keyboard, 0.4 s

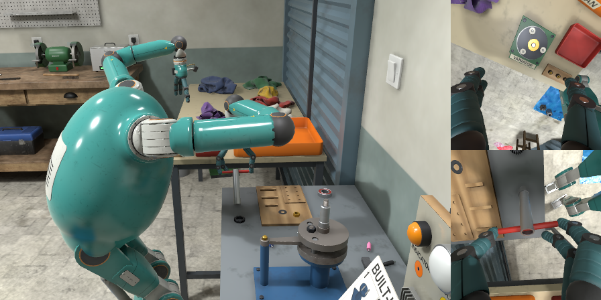R 24 618 1303, 0 99 -13, -100 1 5, 82, tips 0 -54 145, 12 57 146, -12 34 146. L -209 474 1810, 1 100 0, 39 -1 -92, 126, tips 0 75 145, 12 -74 147, -12 -74 147. Base. Camera 726, -1 38 92, 100 2 0

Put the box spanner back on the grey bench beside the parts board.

R> f49 w11 i6 x15
